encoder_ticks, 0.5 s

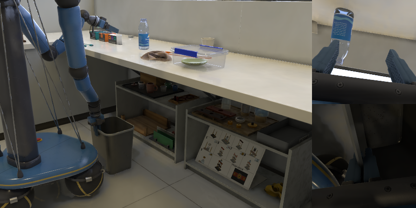R joints -25 5 43 -3 -46 138, 346 -100 271, 5 -2 -100, 94 -35 6, 8. L joints -19 24 113 7 -73 -5, 662 -8 883, 81 -39 -44, 44 90 0, 90. Torso joints 428. Base. Camera -976 -1330 1091, 81 49 -33, 52 -86 0
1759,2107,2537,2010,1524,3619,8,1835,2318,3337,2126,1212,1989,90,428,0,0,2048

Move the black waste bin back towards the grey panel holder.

1923,2023,2690,2014,1472,3464,0,1836,2317,3338,2126,1212,1989,90,428,0,0,2048
